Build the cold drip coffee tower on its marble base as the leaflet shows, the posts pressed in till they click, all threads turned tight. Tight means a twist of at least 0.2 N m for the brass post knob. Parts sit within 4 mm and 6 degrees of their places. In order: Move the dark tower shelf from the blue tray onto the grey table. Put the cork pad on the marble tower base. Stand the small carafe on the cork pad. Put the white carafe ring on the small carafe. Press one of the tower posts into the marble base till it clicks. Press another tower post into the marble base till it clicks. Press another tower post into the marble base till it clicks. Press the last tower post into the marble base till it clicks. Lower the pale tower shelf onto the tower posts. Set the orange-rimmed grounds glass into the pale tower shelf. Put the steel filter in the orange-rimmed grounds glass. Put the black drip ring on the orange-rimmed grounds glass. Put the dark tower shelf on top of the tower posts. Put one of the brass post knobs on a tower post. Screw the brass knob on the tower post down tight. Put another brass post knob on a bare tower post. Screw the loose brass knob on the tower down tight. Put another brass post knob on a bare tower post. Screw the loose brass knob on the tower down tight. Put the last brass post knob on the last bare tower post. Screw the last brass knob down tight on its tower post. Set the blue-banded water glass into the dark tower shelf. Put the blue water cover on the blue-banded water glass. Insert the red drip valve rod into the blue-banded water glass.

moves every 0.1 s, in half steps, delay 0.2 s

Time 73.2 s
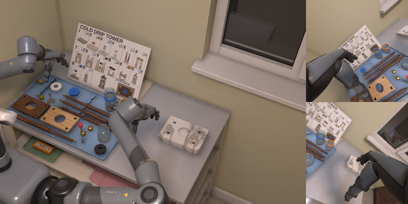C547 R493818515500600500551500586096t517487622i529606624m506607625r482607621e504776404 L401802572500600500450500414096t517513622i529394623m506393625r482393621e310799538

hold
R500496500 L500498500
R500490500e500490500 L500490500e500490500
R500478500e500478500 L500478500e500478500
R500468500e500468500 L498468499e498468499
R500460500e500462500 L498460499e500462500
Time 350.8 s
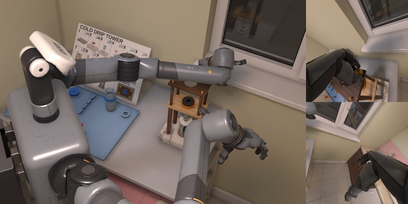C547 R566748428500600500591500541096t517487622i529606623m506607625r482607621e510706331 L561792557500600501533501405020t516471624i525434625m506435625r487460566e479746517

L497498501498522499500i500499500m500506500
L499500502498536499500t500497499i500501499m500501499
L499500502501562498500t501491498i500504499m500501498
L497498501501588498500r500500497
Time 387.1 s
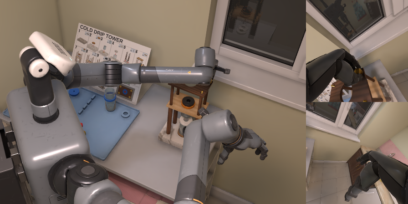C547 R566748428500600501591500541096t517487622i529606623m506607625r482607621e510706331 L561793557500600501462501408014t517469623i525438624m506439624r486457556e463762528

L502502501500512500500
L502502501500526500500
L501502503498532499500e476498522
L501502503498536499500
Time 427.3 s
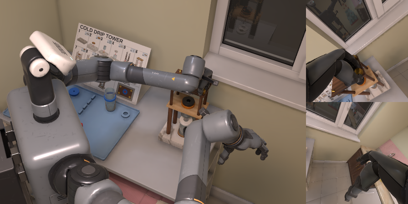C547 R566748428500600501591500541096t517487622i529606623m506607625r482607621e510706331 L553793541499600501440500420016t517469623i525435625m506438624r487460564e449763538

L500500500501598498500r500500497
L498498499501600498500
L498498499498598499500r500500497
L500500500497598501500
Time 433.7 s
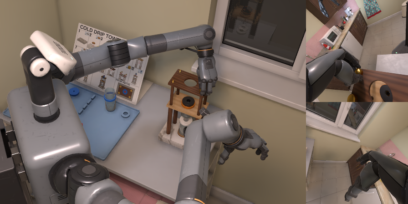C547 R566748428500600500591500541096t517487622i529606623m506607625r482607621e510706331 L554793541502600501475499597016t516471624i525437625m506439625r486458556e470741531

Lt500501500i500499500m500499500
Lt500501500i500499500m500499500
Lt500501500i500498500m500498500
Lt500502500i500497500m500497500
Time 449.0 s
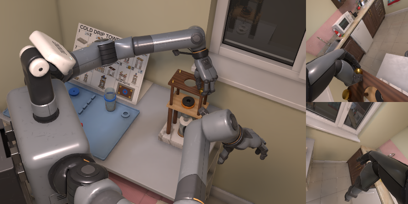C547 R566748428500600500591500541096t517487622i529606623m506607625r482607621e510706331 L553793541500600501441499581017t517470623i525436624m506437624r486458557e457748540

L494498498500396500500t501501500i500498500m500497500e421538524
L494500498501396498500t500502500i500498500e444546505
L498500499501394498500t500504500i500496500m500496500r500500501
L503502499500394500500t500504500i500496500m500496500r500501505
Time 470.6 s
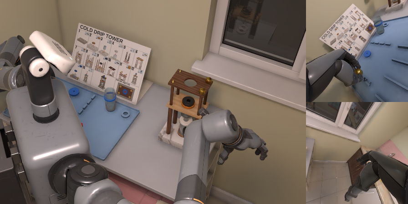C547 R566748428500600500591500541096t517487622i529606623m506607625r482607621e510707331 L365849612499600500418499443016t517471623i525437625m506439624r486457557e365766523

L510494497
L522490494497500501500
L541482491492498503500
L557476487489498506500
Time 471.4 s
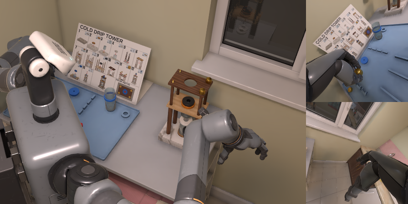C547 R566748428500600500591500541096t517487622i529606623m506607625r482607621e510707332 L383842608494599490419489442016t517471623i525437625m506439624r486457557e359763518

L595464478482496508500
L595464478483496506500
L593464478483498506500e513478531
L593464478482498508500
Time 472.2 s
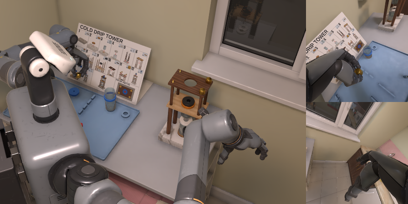C547 R566748428500600500591500541096t517487622i529606623m506607625r482607621e510707331 L424827597483592465425465444016t517471623i525437625m506439624r486457557e364755530

L594460476497492507500
L595460474501490507500
L593460473505490509500
L592460475505490509500
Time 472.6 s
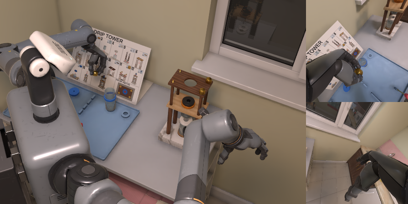C547 R566748428500600500591500541096t517487622i529606623m506607625r482607621e510707331 L445818592479590461431459440016t517471623i525437625m506439624r486457557e372753537

L594460476505490509500
L594460476505490509500
L595460474508490507500
L593460473509488506500
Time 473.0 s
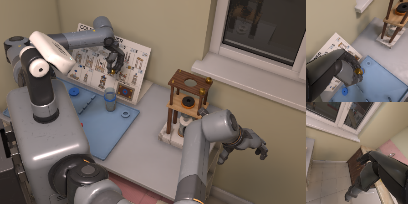C547 R566748428500600500591500541096t517487622i529606623m506607625r482607621e510707331 L465810586476590463439456434016t517471623i525437625m506439624r486457557e383750544

L593460473510486502500
L593460473513484499500
L590460474517482496500m500504499
L591460472518480492500
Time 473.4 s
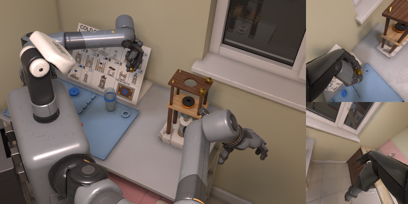C547 R566748428500600500591500541096t517487622i529606623m506607625r482607621e510707332 L489800580478593469449462423016t517471623i525437625m506439624r486457557e397751549

L589460472521478491500
L589460472522476489500
L589460472522476489500
L589462472522478489500
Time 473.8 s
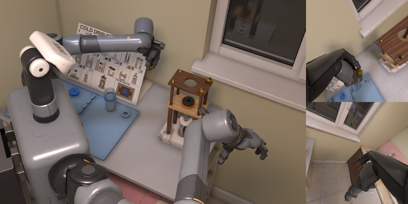C547 R566748428500600500591500541096t517487622i529606623m506607625r482607621e510707332 L506793576487597479460476412016t516471623i525437625m506439625r486457557e413754551

L587466473522480489500
L579474476521480491500
L563486478518482492500
L544498483513486495500
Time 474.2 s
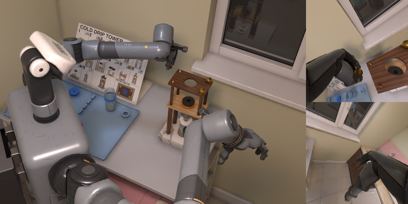C547 R566748428500600500591500541096t517487622i529606623m506607625r482607621e510707332 L525786571496600494474493404016t516471623i525437625m506439625r486457557e431756548

L523506492509492495500
L510510497503496497500
L500508500501498498500
L500502500
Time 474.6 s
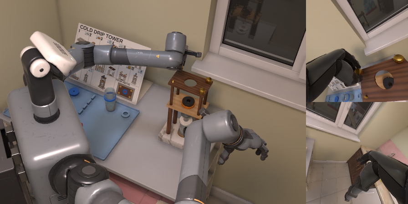C547 R566748428500600500591500541096t517487622i529606623m506607625r482607621e510707331 L532787569499600501481501402016t516471623i525437625m506439625r486457557e438757546

hold
hold
hold
hold
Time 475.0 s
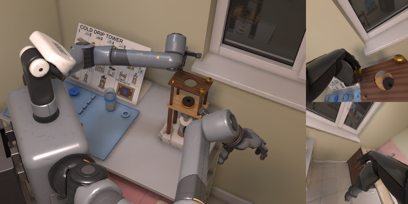C547 R566748428500600500591500541096t517487622i529606623m506607625r482607621e510707332 L532787569500600501482501402016t516471623i525437625m506439625r486457557e438757546

hold
L498498499
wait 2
L503508510499500502500
L504516517
L504514512
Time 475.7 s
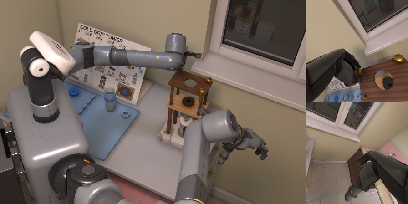C547 R566748428500600500591500541096t517487622i529606623m506607625r482607621e510707331 L532788570499600501481501402016t516471623i525437625m506439625r486457557e438757546

hold
hold
hold
hold
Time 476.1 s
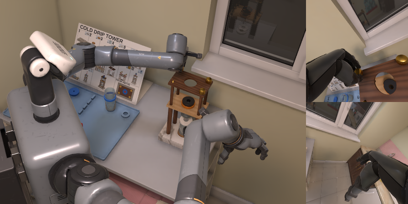C547 R566748428500600500591500541096t517487622i529606623m506607625r482607621e510707331 L533790571499600501481500402016t516471623i525437625m506439625r486457557e439758545

hold
L500500500
L500504500
L500508500
L500510500
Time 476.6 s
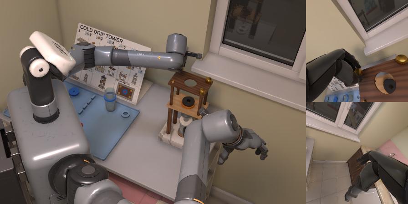C547 R566748428500600500591500541096t517487622i529606623m506607625r482607621e510707331 L533790571499600501481501402016t516471623i525437625m506439625r486457557e438758545

L499510497
L499510497
L500508500
hold
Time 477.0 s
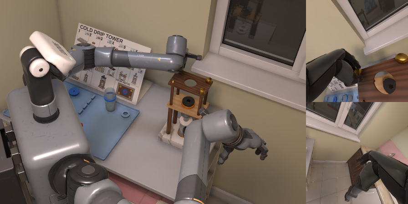C547 R566748428500600500591500541096t517487622i529606623m506607625r482607621e510707332 L533792571499600501482501402016t516471623i525437625m506439625r486457557e438759545

L501498498
hold
hold
hold
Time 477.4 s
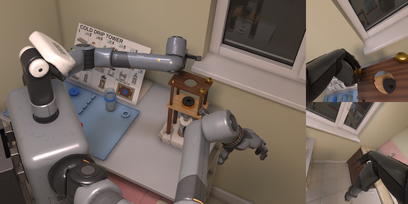C547 R566748428500600500591500541096t517487622i529606623m506607625r482607621e510707332 L533792571499600501482501402016t516471623i525437625m506439625r486457557e438759545

hold
L500500500
L500500500498508499500
L498498499498520499500
L498498499498542499500
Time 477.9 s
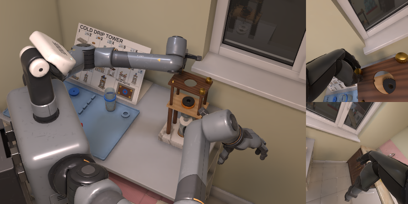C547 R566748428500600500591500541096t517487622i529606623m506607625r482607621e510707332 L533792571499600501481501402016t516471623i525437625m506439625r486457557e438759545

L498498499498570499500
L499498497500590500500
L499498497500594500500
L498498499498594499500
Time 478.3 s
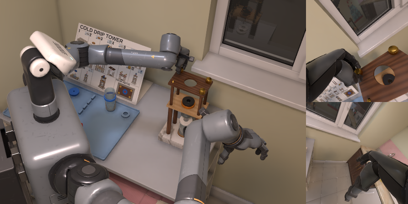C547 R566748428500600500591500541096t517487622i529606623m506607625r482607621e510707331 L533792571499600500437499423016t517471623i525437625m506439625r486457557e427756549

L498500499498594499500
L498500499499594497500
L498498499498594499500
L500498500500594500500
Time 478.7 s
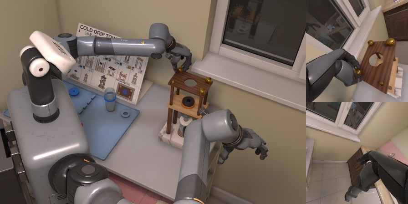C547 R566748428500600500591500541096t517487622i529606623m506607625r482607621e510706331 L533792571499600501401499483016t517471623i525437625m506439625r486457557e421750552

L500498500500596500500
L500498500498596499500
L502498501498596499500
L502498501500594500500
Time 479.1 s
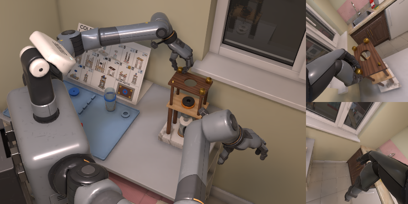C547 R566748428500600500591500541096t517487622i529606623m506607625r482607621e510707331 L533792571500600501410499544016t517471623i525437625m506439625r486457557e433748550

L503498499500594500500
L501498498499574502500
L502498496501536503500
hold
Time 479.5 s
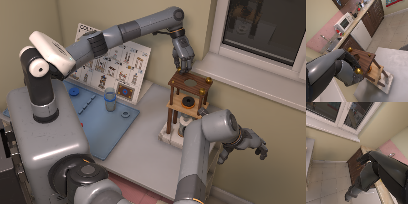C547 R566748428500600500591500541096t517487622i529606623m506607625r482607621e510707332 L533792571501600500458501591016t517471623i525437625m506439625r486457557e458740541

hold
L498498499
hold
hold
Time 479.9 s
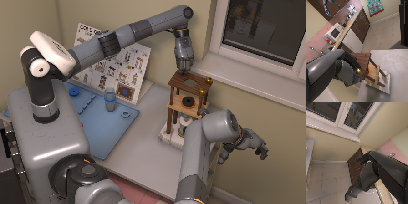C547 R566748428500600500591500541096t517487622i529606623m506607625r482607621e510707332 L533792571501600500467500594016t517471623i525437625m506440624r486457557e461739540

L500498500501494503500t500495499i500504499m500502499
L498498504501486503500t500499500i500500501m500500501
L498498504502464501500t500501500i500499500m500499500
L497498503502442501500t500501500i500498500m500498500
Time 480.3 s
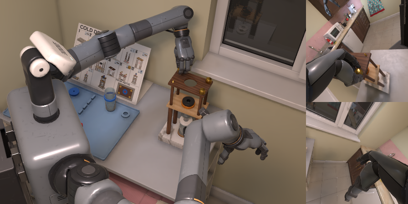C547 R566748428500600500591500541096t517487622i529606623m506607625r482607621e510707331 L533792571499600500464499593017t517472624i525437625m506439625r486457557e459740541

L496498500500430500500t500502499i500498499m500498499
L496500500499416497500t500503500i500497500m500497500e389526534
L496500498501406498500t500503500i500496500m500496500
L497500497501402498500t500501500m500497500
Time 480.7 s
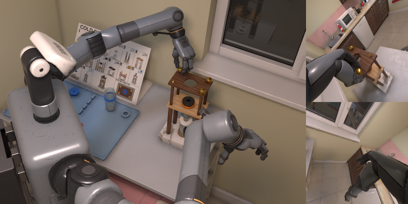C547 R566748428500600500591500541096t517487622i529606623m506607625r482607621e510707331 L533792572499600501421498562022t517474623i525433625m506437625r486457557e438748549

L499502497501402498500
L499502497499404497500i500500499m500497500r500501505
L501502498499404497500i500501500
L503502499501404498500m500498500r500501505
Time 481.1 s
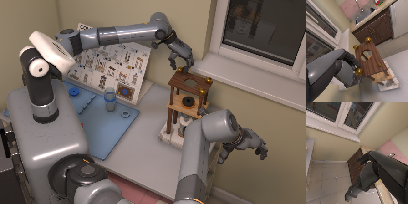C547 R566748428500600500591500541096t517487622i529606623m506607625r482607621e510707332 L532792572498600501400498503026t517475623i526430625m506434625r486457557e421748552

L503500499503404499500r500501505
L500502500502404501500r500501505
L502500501502402501500
L502500501502402501500
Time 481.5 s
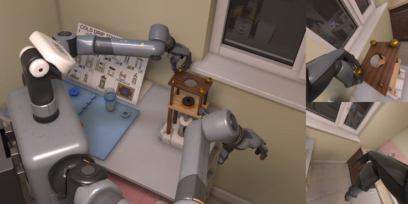C547 R566748428500600500591500541096t517487622i529606623m506607625r482607621e510707332 L532792571499600500423500436027t517475623i525431625m506431625r487459564e424753550

L503500499502404501500
L502502501502404501500
L501502498501416503500
L499500497501450503500
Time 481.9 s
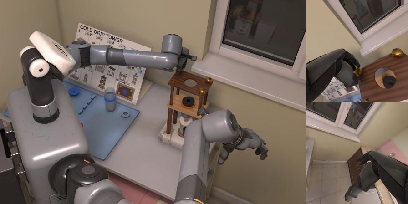C547 R566748428500600500591500541096t517487622i529606623m506607625r482607621e510707332 L533792571501600500485500401027t517475623i525431625m506431625r487460566e441759544

hold
L497500501501498503500
hold
hold
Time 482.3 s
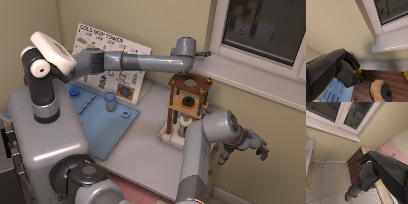C547 R566748428500600500591500541096t517487622i529606623m506607625r482607621e510707331 L533792571500600501516501401027t517475623i525431625m506431625r487460566e447760541

hold
L501500498
L501500498
L500500500
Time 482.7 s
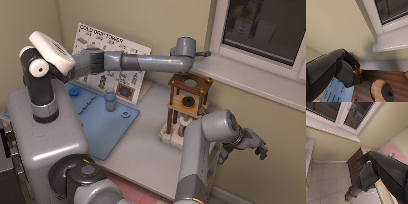C547 R566748428500600500591500541096t517487622i529606623m506607625r482607621e510707332 L533792571499600501516501401027t517475623i525431625m506431625r487460566e447760541

hold
hold
hold
Li500502500m500501500
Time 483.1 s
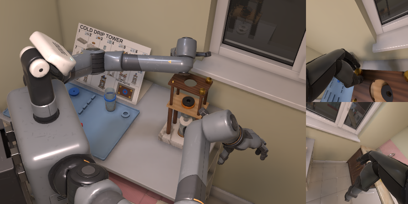C547 R566748428500600500591500541096t517487622i529606623m506607625r482607621e510707332 L533792571499600501516501401027t517475623i525431625m506431625r487460566e448760540

L500502500t500496501i499506500m500505500
L500502500498504499500
L499502497498506499500t500496500i499506500m500505500
L498500499500508500500t500494500i500502500m500505500
L500500500500518500500t500497499i500503499m500501499
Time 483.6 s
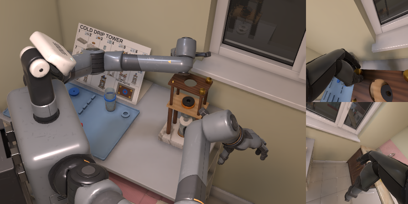C547 R566748428500600500591500541096t517487622i529606623m506607625r482607621e510707331 L533792571500600500513500401019t517472624i525436625m506436625r487460566e447760541

L500500500500530500500t500493498i500504498m500502498r500500499
L498500499501554498500t500491497i500506498m500503498r500500497
L497500501499580497500
L497498501498594499500m500504499r500500497
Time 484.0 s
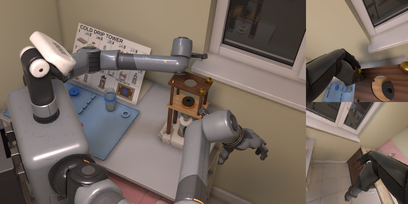C547 R566748428500600500591500541096t517487622i529606623m506607625r482607621e510707331 L533793571500600501489501401017t517470624i525437625m506436624r487460565e440760544

L497498501500600500500t501490498m500505499r500500497
L497498501500600500500t501488497i499507498m500505498
L499498502500600500500r500500497
L499500502498600499500r500500497
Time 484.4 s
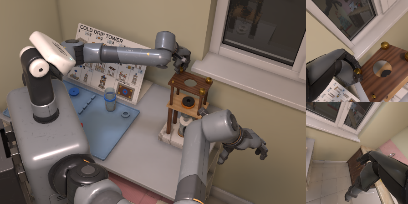C547 R566748428500600500591500541096t517487622i529606623m506607625r482607621e510707331 L533793571499600501419499441016t518470624i525437625m506437624r487459561e425756550

L499498502498600499500
L499498502500598500500t500489497r500499498
L501498503500600500500
L501498503498600499500
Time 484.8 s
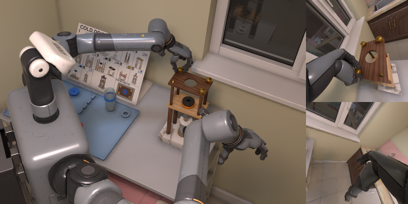C547 R566748428500600500591500541096t517487622i529606623m506607625r482607621e510707331 L532793571499600501400498503016t517470624i525437625m506437624r487459559e423750552

L501498503498600499500r500499499
L503498503498600499500
L504498502500602500500
L504498500500594500500
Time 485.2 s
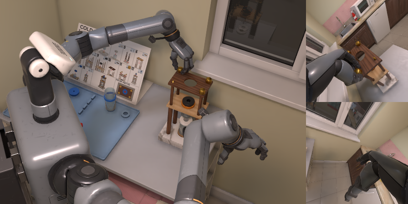C547 R566748428500600500591500541096t517487622i529606623m506607625r482607621e510707331 L532793571500600501429499570016t518470624i525437625m506437624r487458557e440748549

L504496500499558502500
L503496497499522502500
hold
hold
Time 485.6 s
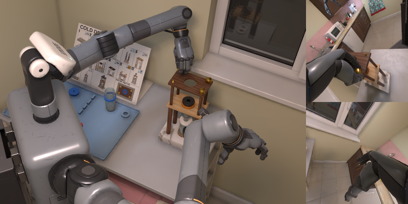C547 R566748428500600500591500541096t517487622i529606623m506607625r482607621e510707332 L532793571501600501467500594016t518470624i525437625m506437624r487458557e460740541

L502496501501494503500t499492498i500506499m500503499
L502494501501484503500t500497500i500502500m500501500
L502496501499460502500t500501500i500499500m500499500
L502496501500438500500t500501500
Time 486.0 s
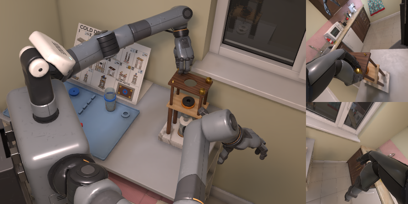C547 R566748428500600500591500541096t517487622i529606623m506607625r482607621e510707332 L533792571500600501458499591017t518470624i525436625m506437624r487458557e458741542

L500496500500422500500t500502500i500498500m500498500
L498498499498412499500i500499500m500497500e390526531
L497500497499406497500t501503499i500497499m500496500
L498500495501404498500i500497499
